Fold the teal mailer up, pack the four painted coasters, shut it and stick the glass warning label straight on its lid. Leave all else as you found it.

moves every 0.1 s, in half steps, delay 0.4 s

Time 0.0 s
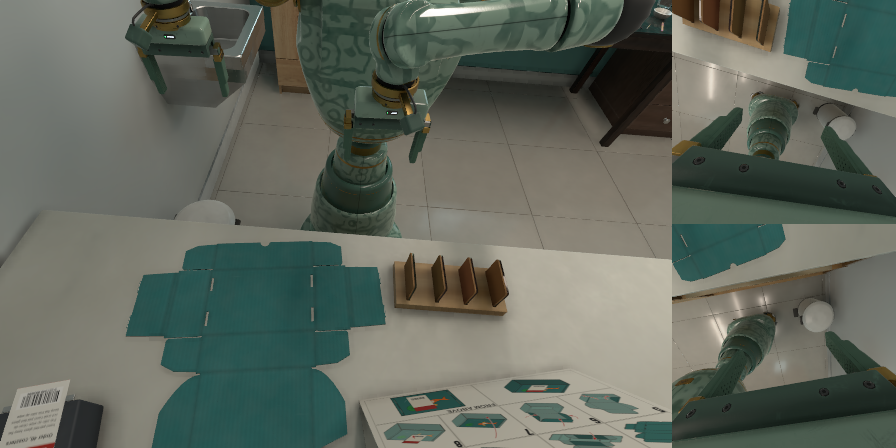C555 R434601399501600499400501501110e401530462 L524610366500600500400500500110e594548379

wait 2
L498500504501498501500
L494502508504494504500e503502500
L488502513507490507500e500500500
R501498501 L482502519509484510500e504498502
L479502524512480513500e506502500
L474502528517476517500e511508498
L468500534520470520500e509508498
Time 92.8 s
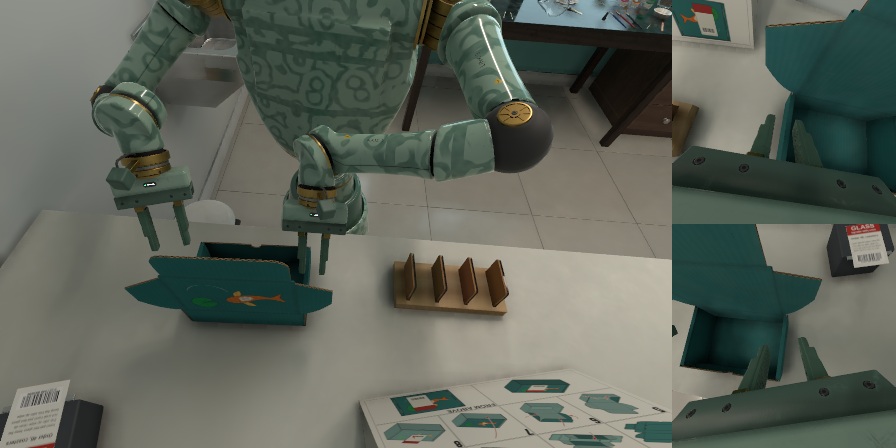C555 R432628328514584448406495466040e385616407 L496641324496579439400500506033e563571340

R483472483512450508504e511462455 L568494507505568493517
R484478476512450508500e517460453 L565498507505566493500
R485482471512452508505e524458449 L563500505506566492506
R485488465514452509500e534458445 L565502504506566492500
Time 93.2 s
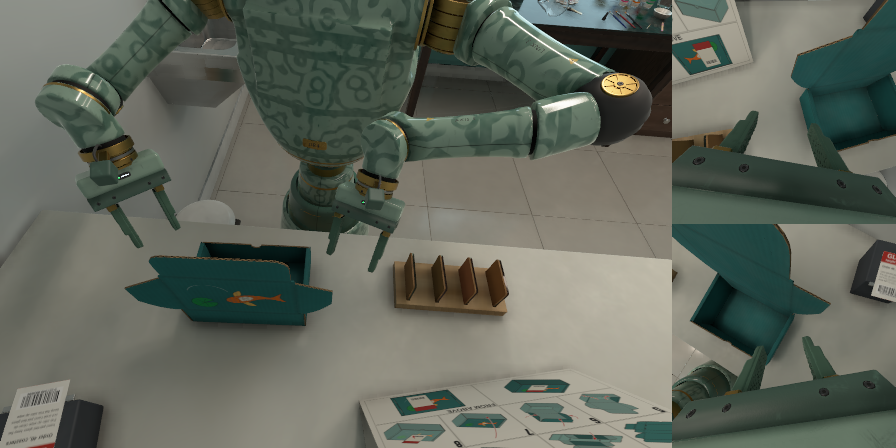C555 R429620328526590465426495433051e381606401 L513634325475582448412503547078e595567351

R487494461512452508500 L568506504506564495500
R490498450511452509500 L575516506506566495500
R494504442511452509500e565438434 L580526509505566493500
R496506442507466507500e564440443 L567538510503552495500
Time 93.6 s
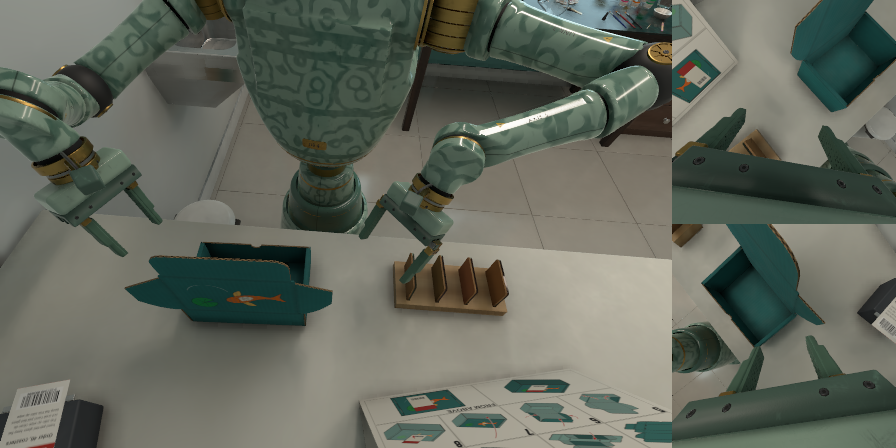C555 R426615323530594484457498410060e385598391 L527633327458585469446504584102e615565368

R495506446e559458455 L548548509503532497500
R496506466500498503500 L524536506503516497500
R499504487 L508514503
hold
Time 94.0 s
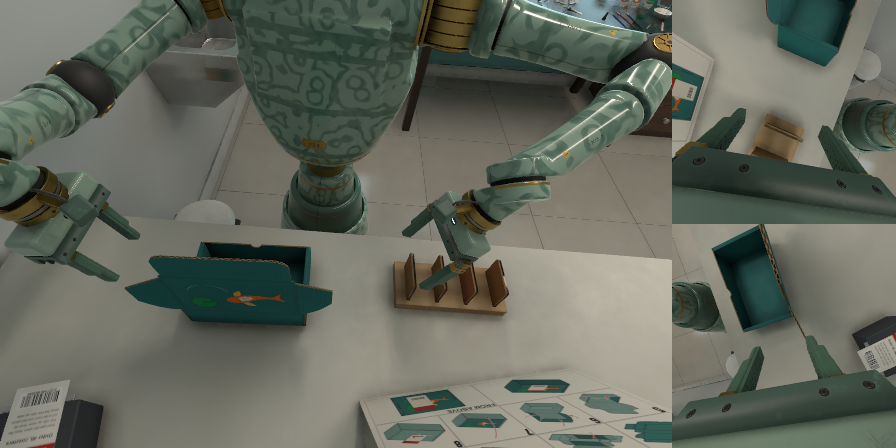C555 R424614313527596504492506400060e397586378 L543636328452588494490502600102e621566376

hold
R499500501499502501500
hold
hold
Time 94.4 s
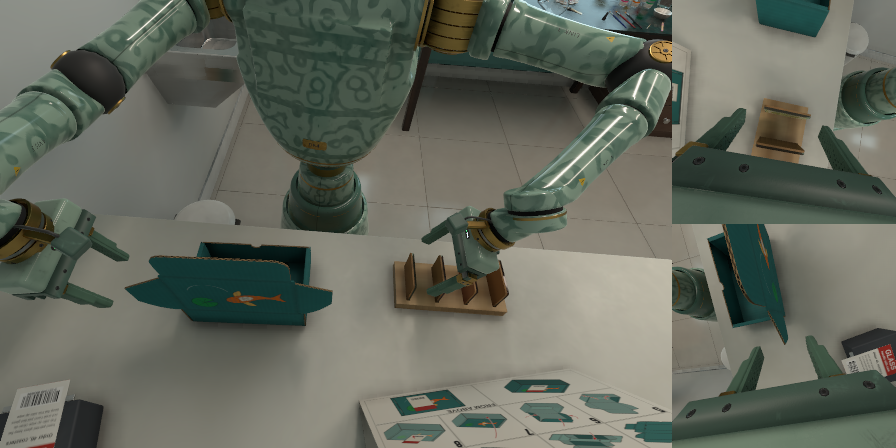C555 R424615305525597507499508400060e406580372 L549643329453588503506500600102e621568377

hold
hold
R500500503
hold
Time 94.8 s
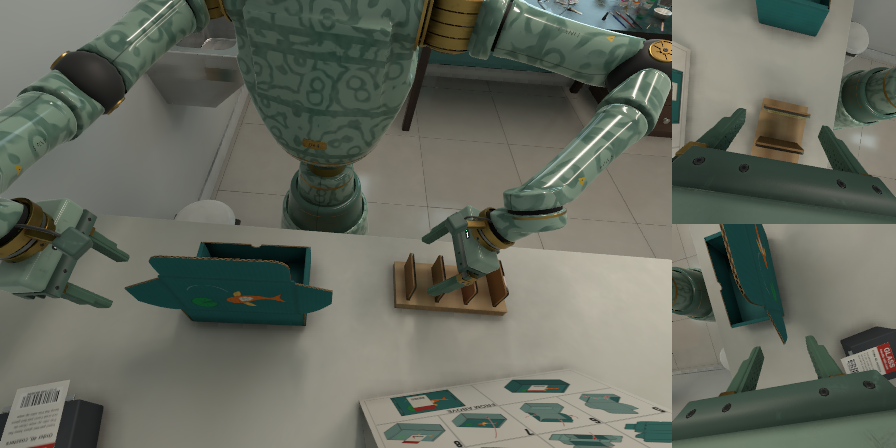C555 R423615305524597506498507400060e405580372 L549643329453588503505500600102e621568377

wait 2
L493514507
L485530513
L481538512
L478540506
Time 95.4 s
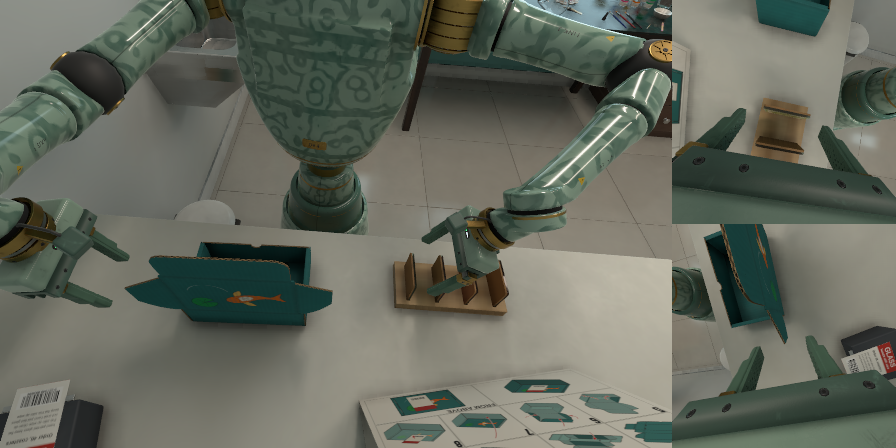C555 R423615305524597506498507400060e405581372 L549643329453588503505500600102e621568377

L480534502
L486526502
L491514502
hold
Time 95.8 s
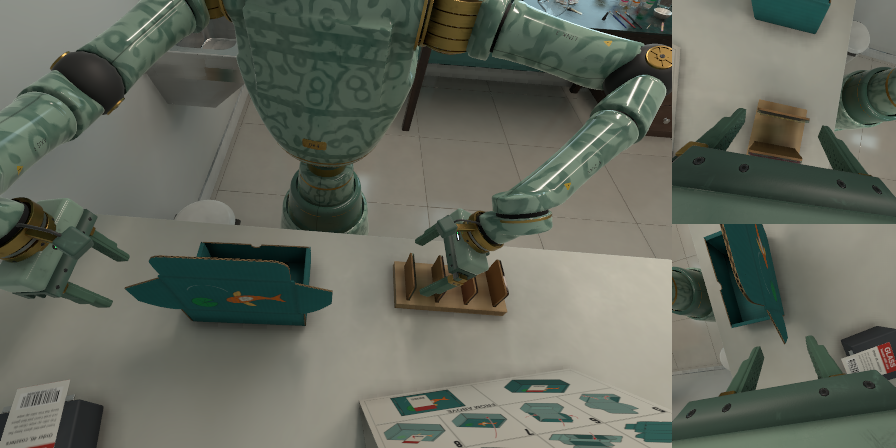C555 R423615305524597506498507400060e405581372 L547648331453588503505500600102e620570374

hold
L501500501500500500474
hold
hold
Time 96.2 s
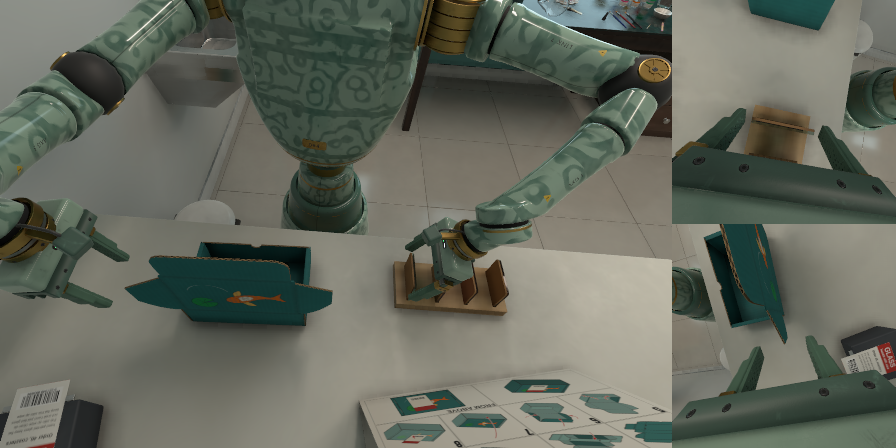C555 R423615305524597506498507400060e405581372 L543654331453588503505500600102e618572371

hold
hold
hold
hold
L500498500500500500495
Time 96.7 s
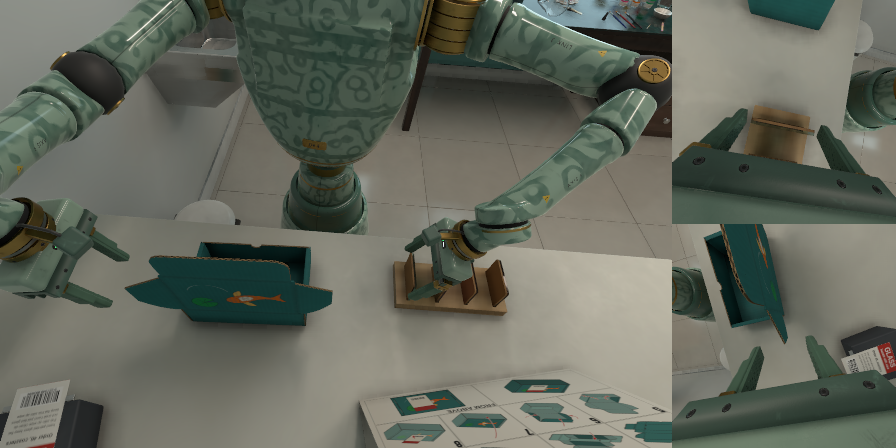C555 R423615305524597506498507400060e405581372 L543654331453588503505500600082e618572371

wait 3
L500476503
L497450503
L483424502e505468506
L463412501501496499500
L435420499506478495500
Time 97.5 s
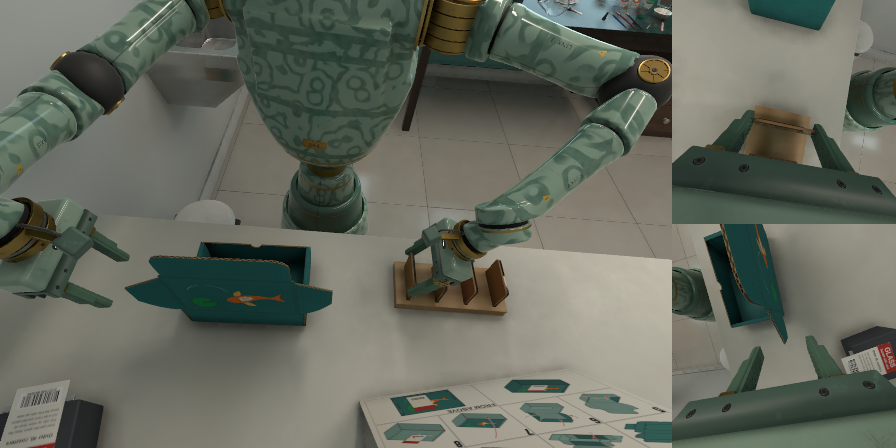C555 R423615305524597506498507400060e405581372 L544654331453588503505500600080e617572371

L409438500509458489500
L402458501512446487500
L405472501515442487500
L408484502515440487500
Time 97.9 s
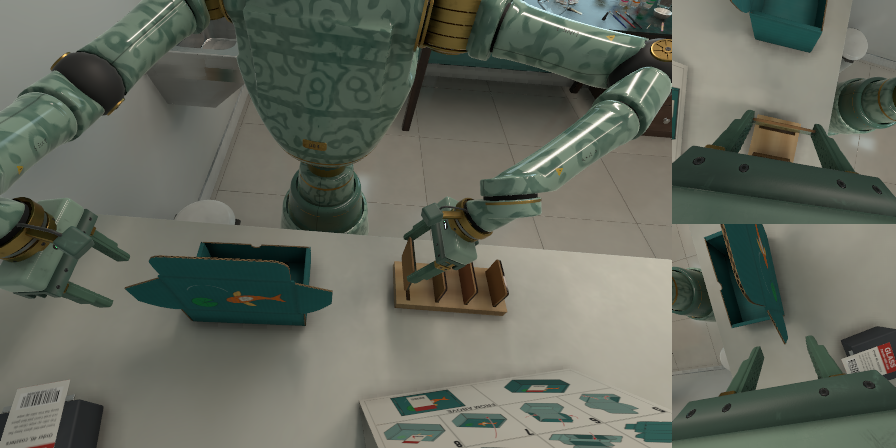C555 R423615305524597506498507400060e405581372 L538638331454589501502499600080e618566372

L413492502514438485500
L416496502514438485500
L419500502515438487500
L419504502515438487500e368456475
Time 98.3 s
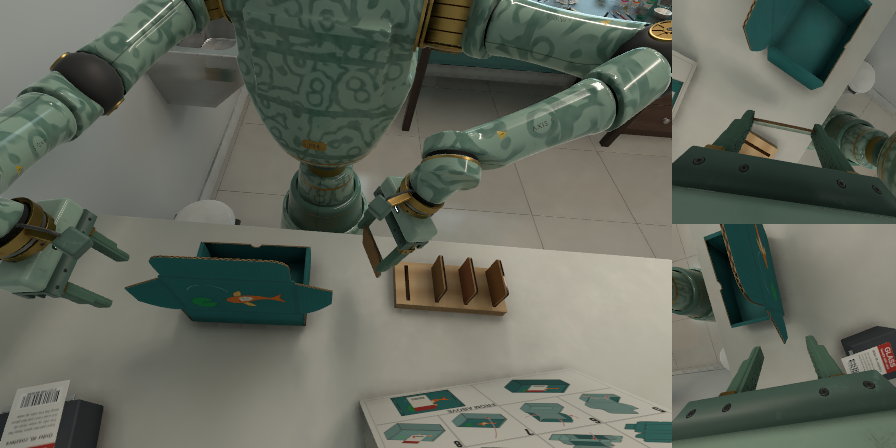C555 R423615305524597506498507400060e405581372 L518630331464593494463492592080e604555358

L418506504514440485500e363466485
L413508502514440485500
L409514503514440485500
L401520503512442487500
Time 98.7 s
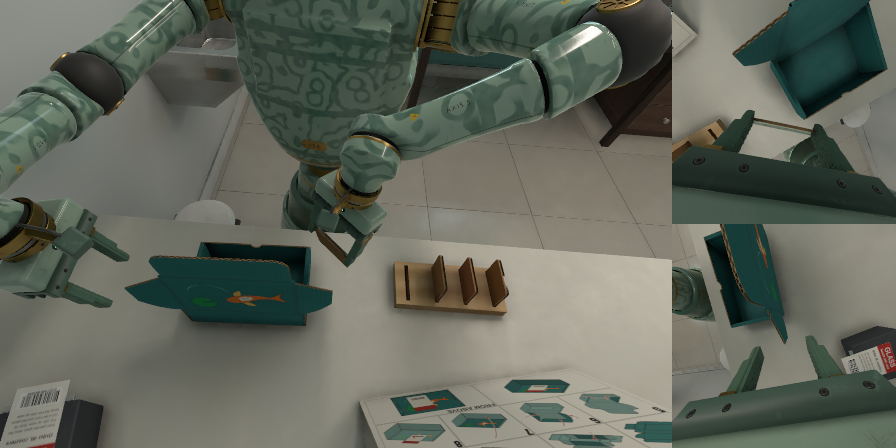C555 R423615305524597506498507400060e405581372 L500630331479597491425490565080e578544347

L396526504512446489500e384556502
L412526503507466493500e416572499
L435524502503484497500e442556504
L466512501500494500500
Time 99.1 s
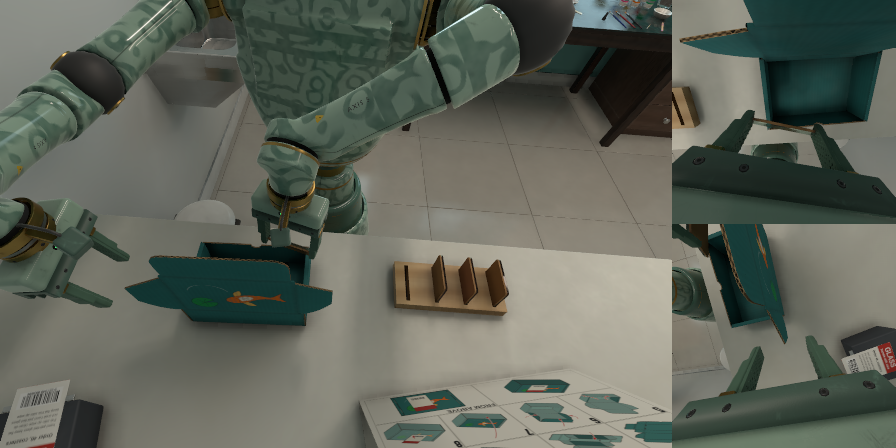C555 R423616305524597506498507400060e405581372 L481632330495600496403496524080e548540345

L490502501
hold
hold
hold
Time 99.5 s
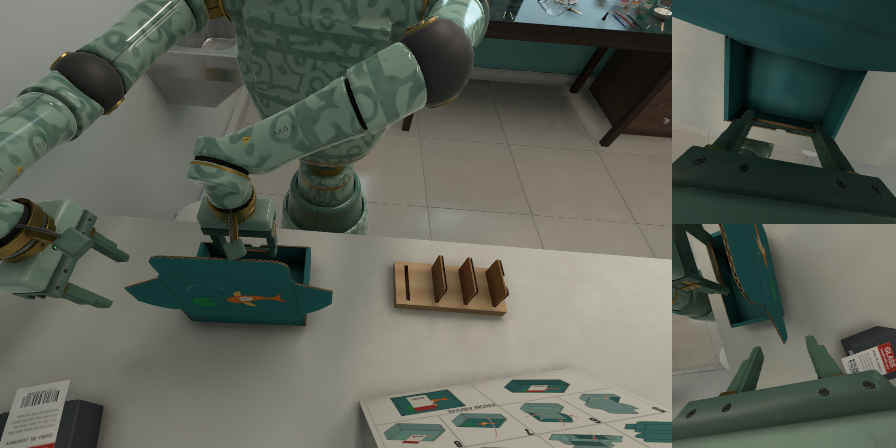C555 R423616305524597506498507400060e405581372 L464638331501600500400501502080e528552346

hold
hold
hold
hold
L500530506
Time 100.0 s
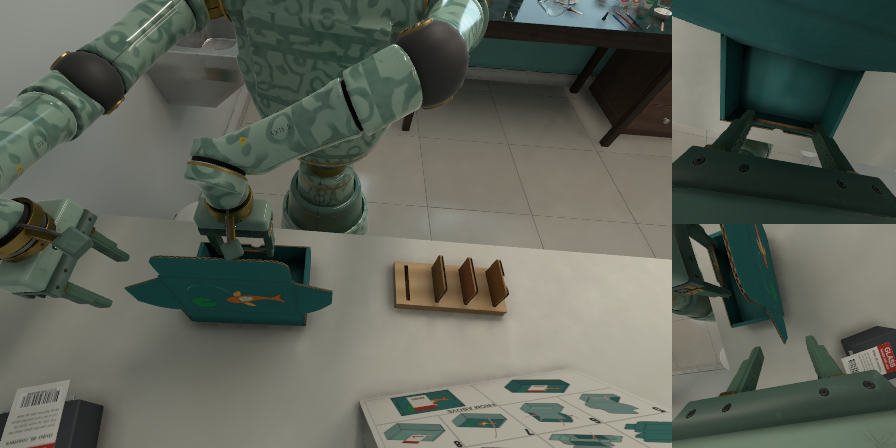C555 R423615305524597506498507400060e405581372 L464638330500600500400500502080e527553346

L499562511
L502578514
L502572514
L501554510
L500534500
L500522484e507536496
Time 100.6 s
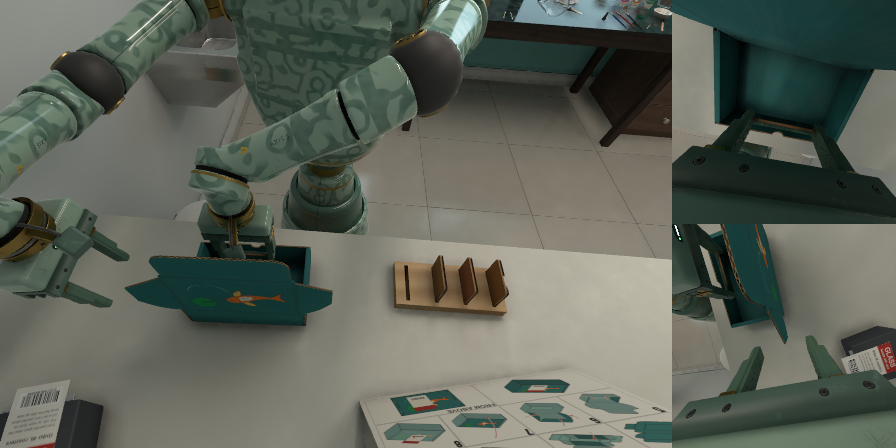C555 R423615305524597506498507400060e405581372 L464644331500600500400500502080e526557346

L499520474
L500526470
L500528470
L499530474499500501500
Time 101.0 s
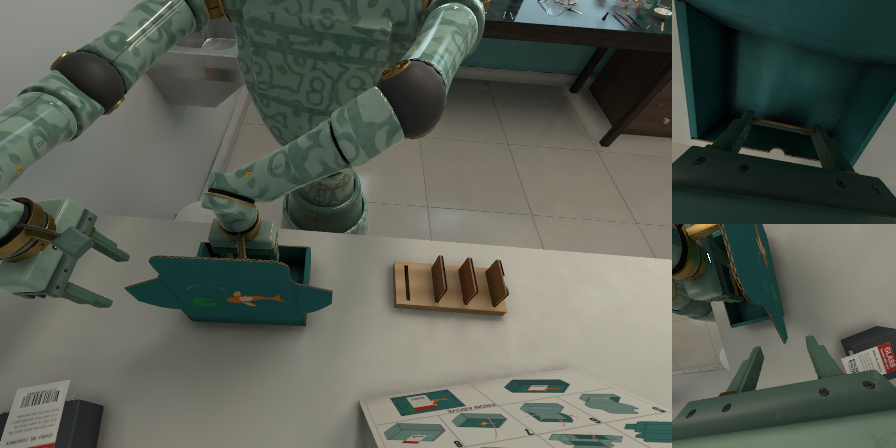C555 R423615305524597506498507400060e405581372 L464657333500600500400500502080e524565346

L499534477499500501506
L500536482499500501505
L499536487
L500524494
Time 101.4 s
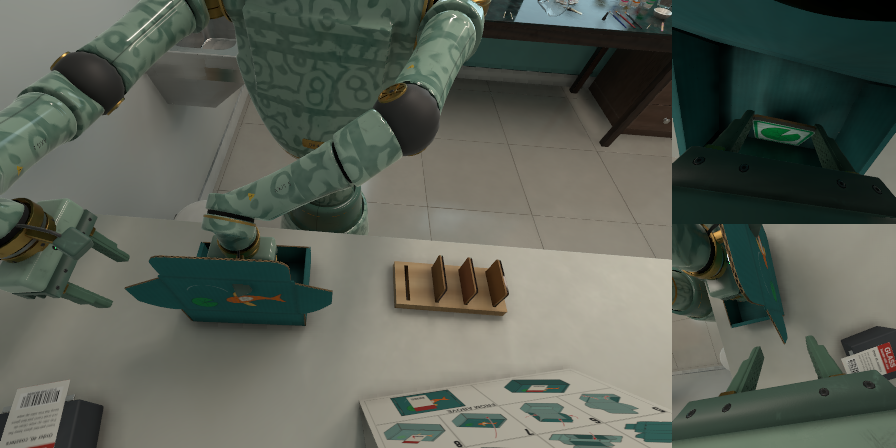C555 R423616305524597506498507400060e405581372 L464662327500600500400500502080e524573346

L500510497
hold
hold
L500506500
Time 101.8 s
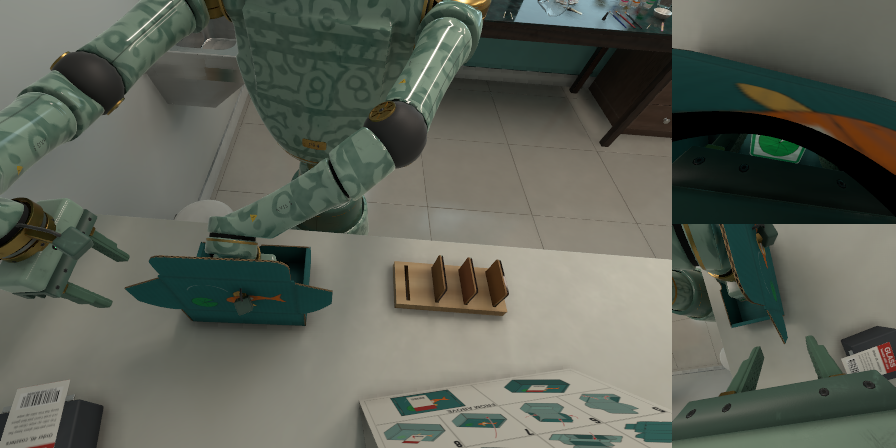C555 R423615305524597506498507400060e405581372 L464669323500600501400500502080e522580347

hold
L500508500500500503516
hold
L501508499
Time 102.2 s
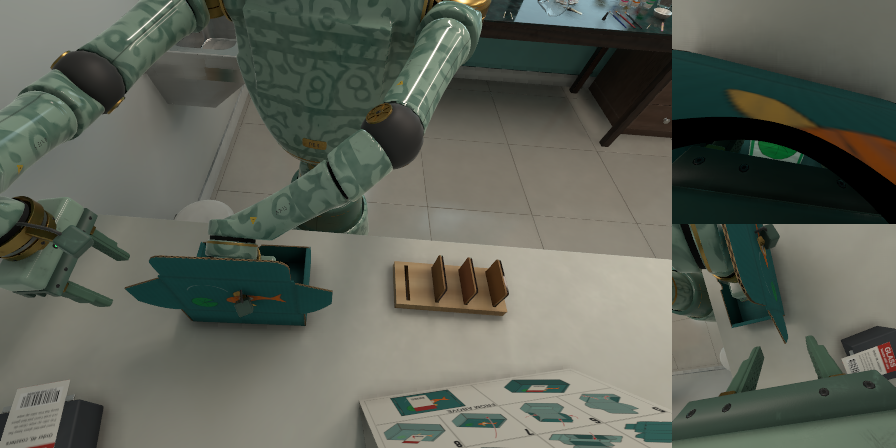C555 R423615305524597506498507400060e405581372 L464670323501600500400501502080e521581348

hold
L503502500
L503478500
L501446504
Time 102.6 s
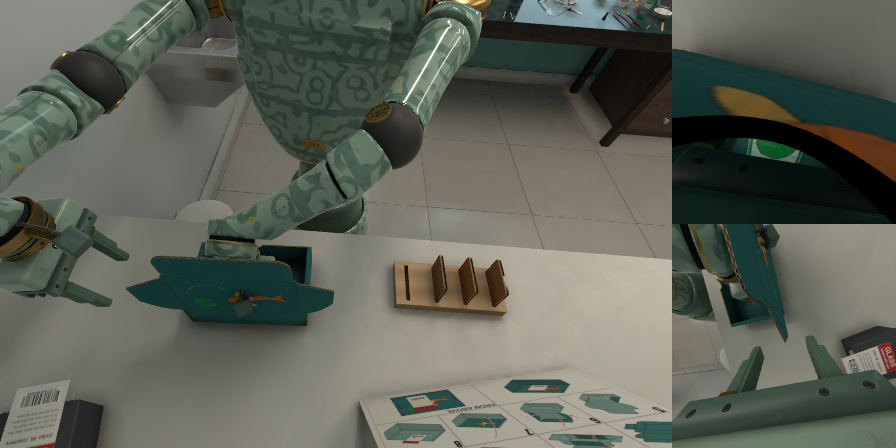C555 R423615305524597506498507400060e405581372 L463670323501600500400501502095e521581348

L501410507
L506392510500502500500e523416487
L531396508e542410487
L561408505500502500500
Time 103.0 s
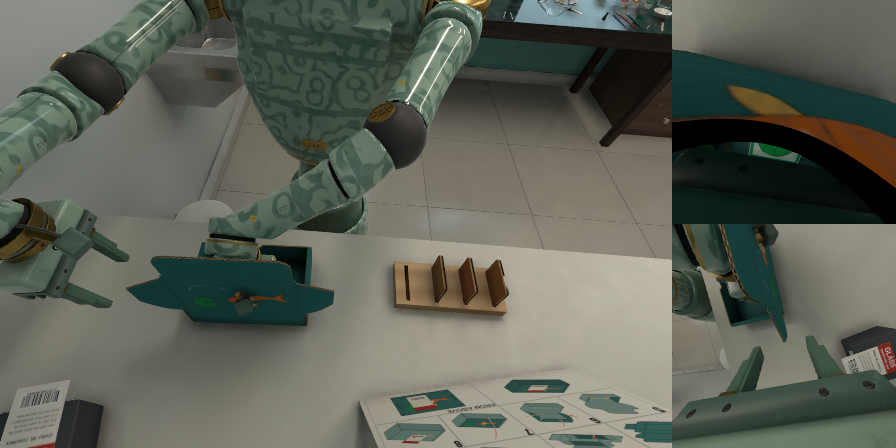C555 R423616305524597506498507400060e405581372 L464667323500600500400500502096e522580347

L595430504497512503500
L616448504494528505500
L626464506492546509500
L624472507488556513503
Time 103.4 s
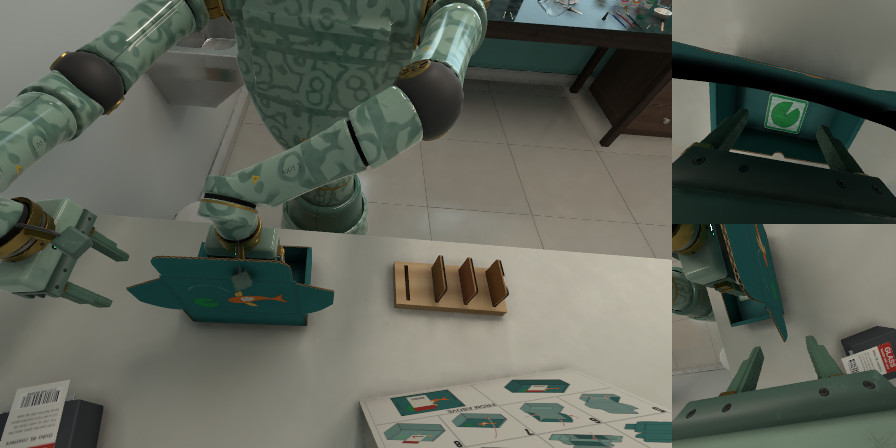C555 R423615305524597506498507400060e405581372 L468646324500600499400500503096e529563344

L620480506486564515500
L614486505485566516503
L612492505484568515500
L607494506484566515500
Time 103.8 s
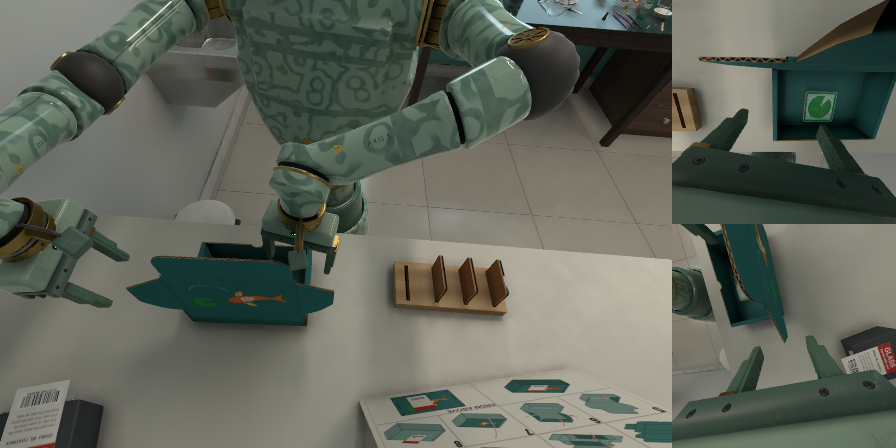C555 R423615305524597506498507400060e405581372 L492636325492600495404494527096e556552341

L606498505484566515500
L607502506485566516500
L613506507486566515500
L619510507485566513500
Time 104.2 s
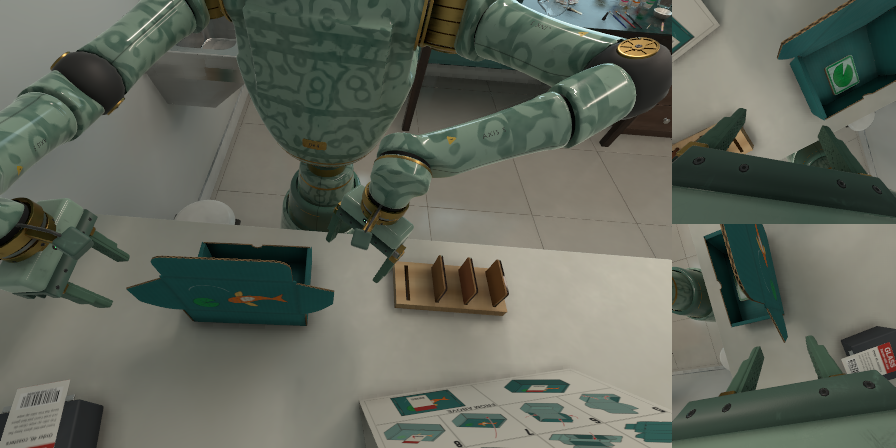C555 R423615305524597506498507400060e405581372 L516633327476597490429490570101e590556349

L623518506485562513500
L619526507488554513500
L593536506491534508500
L561540505496516504500
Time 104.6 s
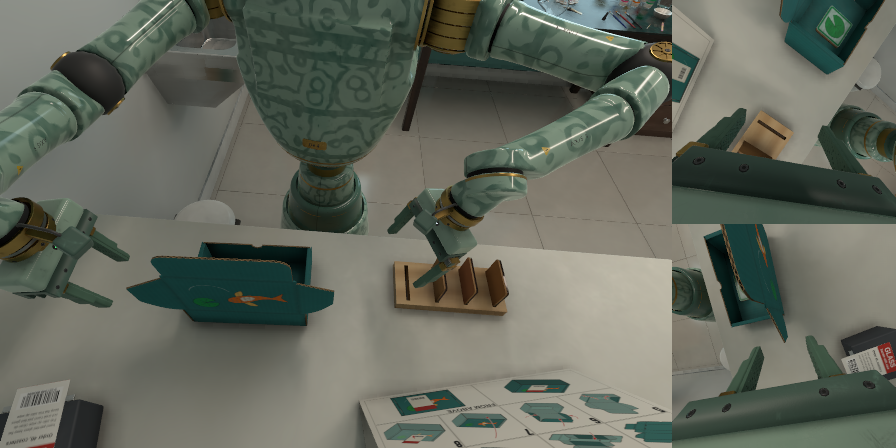C555 R423615305524597506498507400060e405581372 L539634328461592495472493596101e616566368

L528528505
L508510501
hold
hold
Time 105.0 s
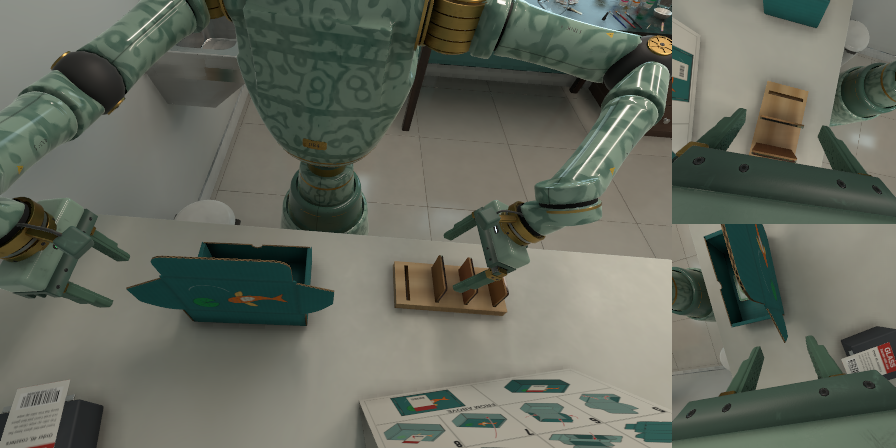C555 R424615305524597506498507400060e405581372 L561640330453588502504500600101e626571385

hold
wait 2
L486532502
L474560504e485504468
L474556504
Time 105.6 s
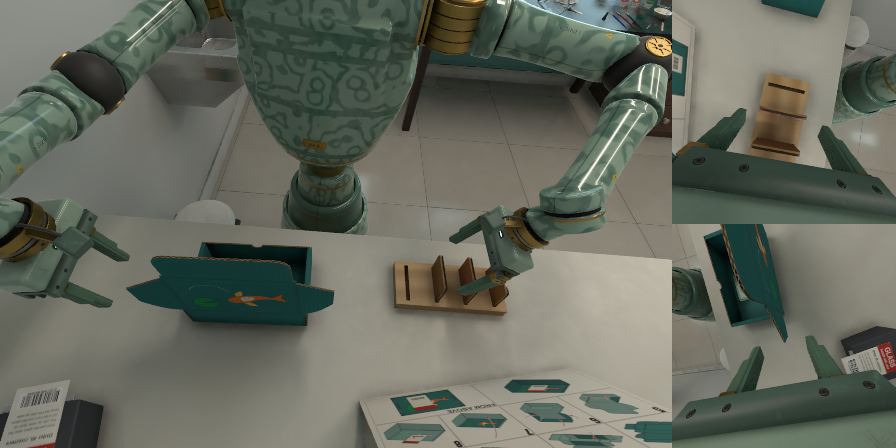C555 R423615305524597506498507400060e405581372 L563643330453588503505500600101e626572386

L483534502
L491518502
hold
hold
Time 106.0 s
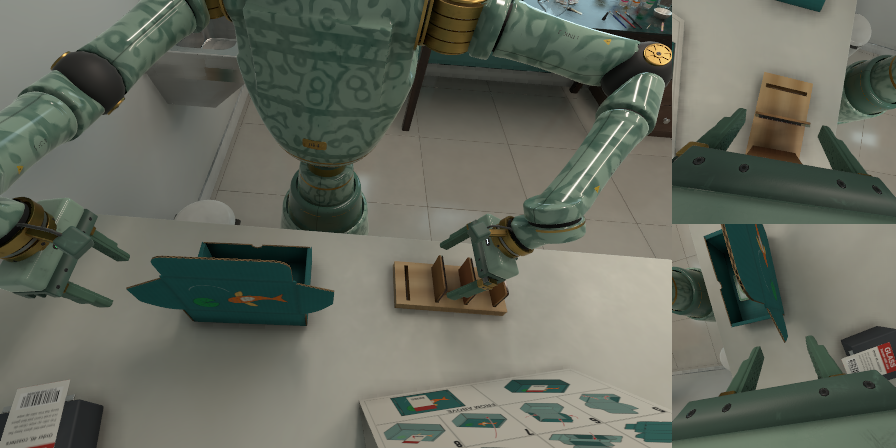C555 R423616305524597506498507400060e405581372 L560651330453588503505500600101e625572383

L501498501500500500475
hold
hold
L499500501
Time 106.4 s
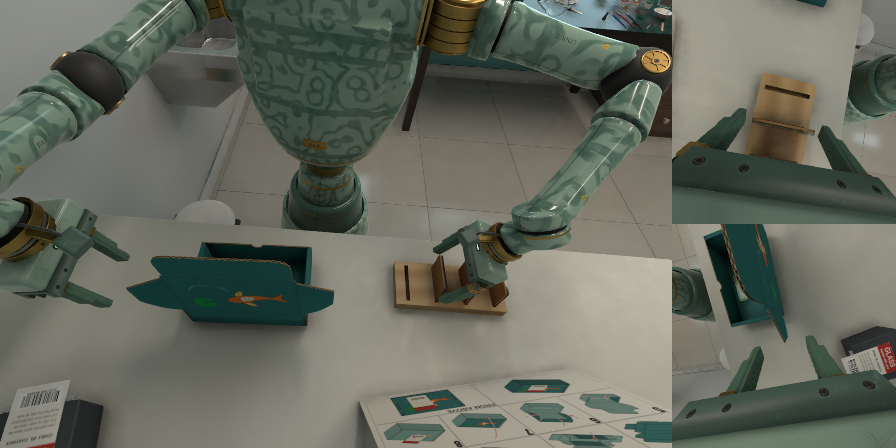C555 R423615305524597506498507400060e405581372 L558654330453588503505500600101e623573380

hold
L499500501500500500495
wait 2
L500476500
L497450500
L480424502
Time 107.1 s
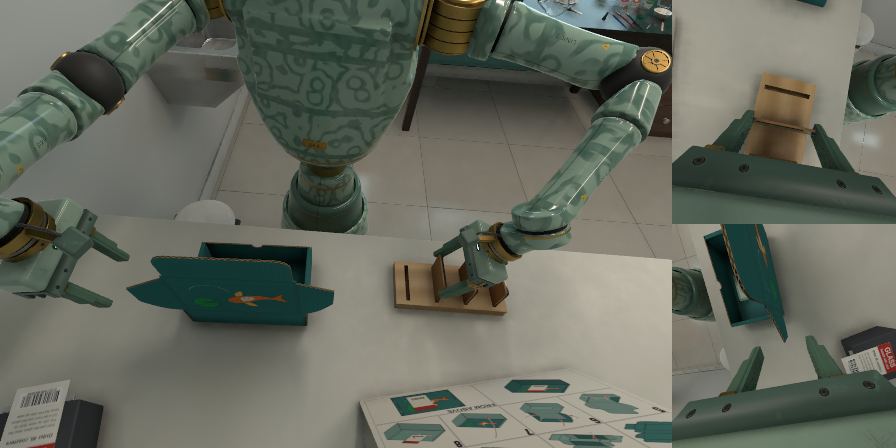C555 R423615305524597506498507400060e405581372 L558654330453588503505500600080e623573380

L456412502501498499500
L423420501503482495500
L398438500508464491500
L385458500512450489500e448462423
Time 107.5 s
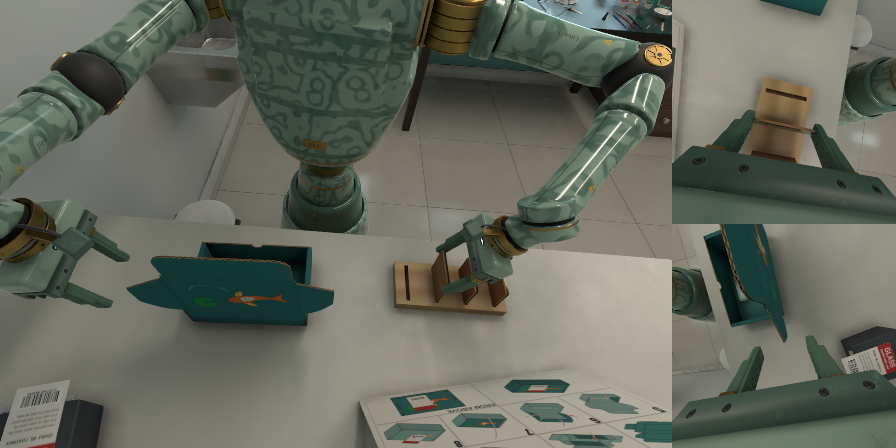C555 R424615305524597506498507400060e405581372 L558647330453588503505500600080e624572381

L382472500515440487500e429456411
L387484502516436485500e409452407
L392492502516436485500
L399496501514436485500
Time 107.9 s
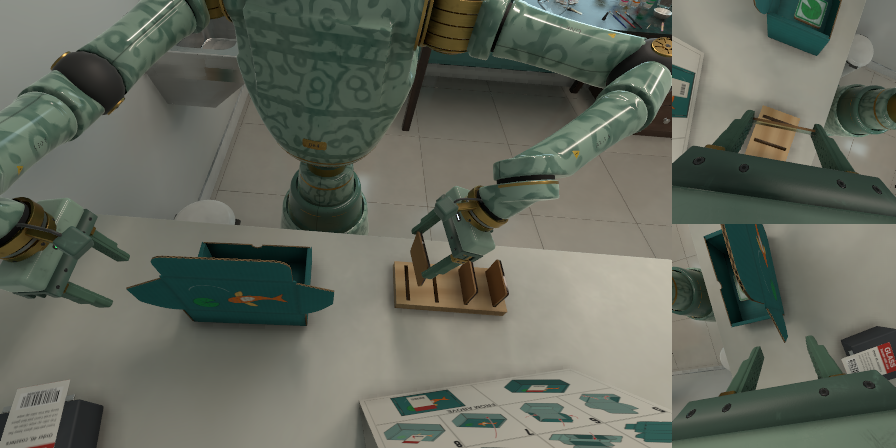C555 R423615305524597506498507400060e405581372 L540632330458591498487496599080e621568376

L399500501514434485500
L401504503515434484500
L398506502516436485500
L394510504516436485500
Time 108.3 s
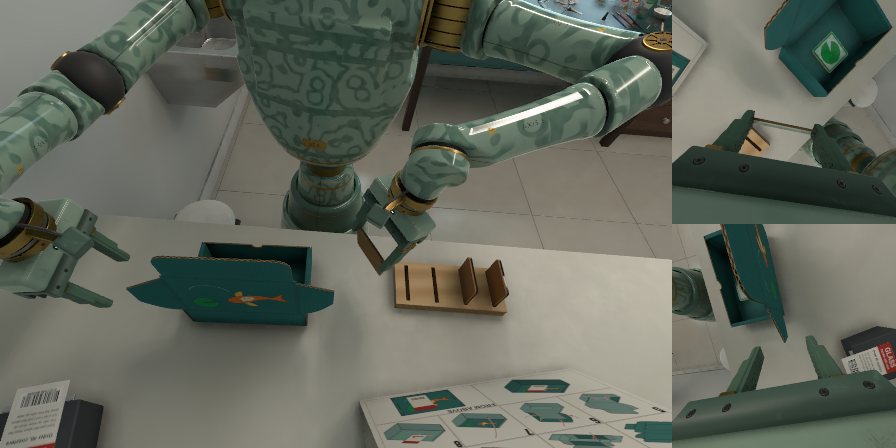C555 R424616305524597506498507400060e405581372 L517629330471596492443490582080e602558356

L388516503514436485500
L385522503512442487500
L385526503512450489500
L401524503507468493500
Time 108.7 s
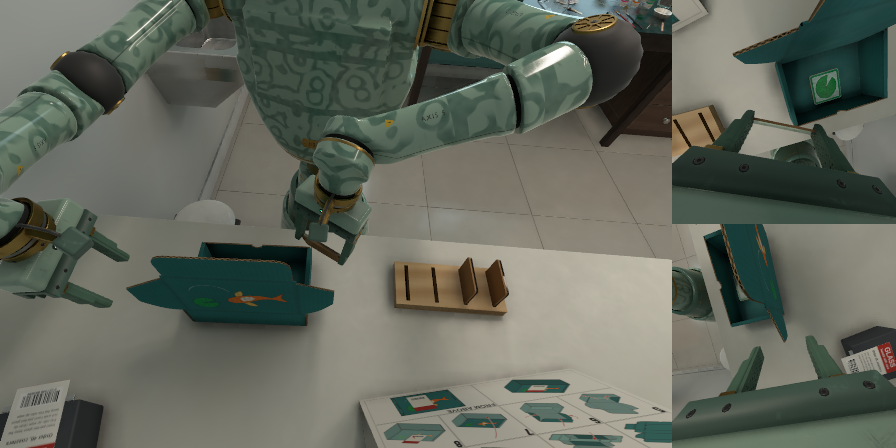C555 R423615305524597506498507400060e405581372 L495630329487599493411492545080e572549344

L426520501503484497500
L460512500
hold
hold
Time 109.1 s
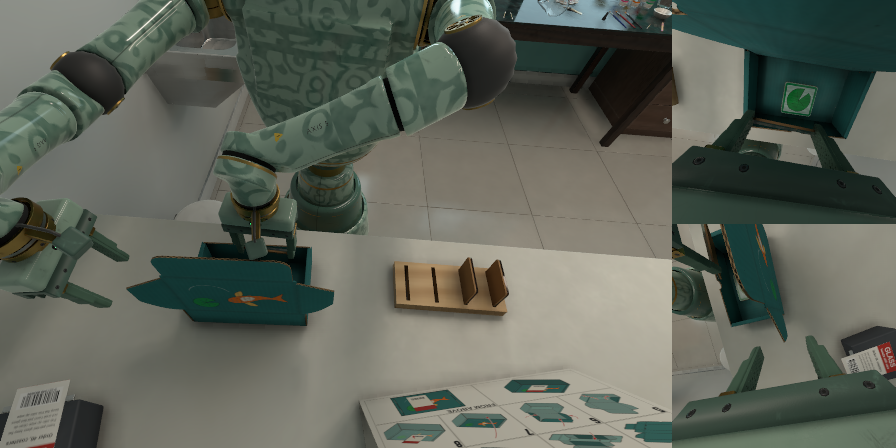C555 R423616305524597506498507400060e405581372 L471635329500600500400500506080e538550344

hold
hold
hold
hold
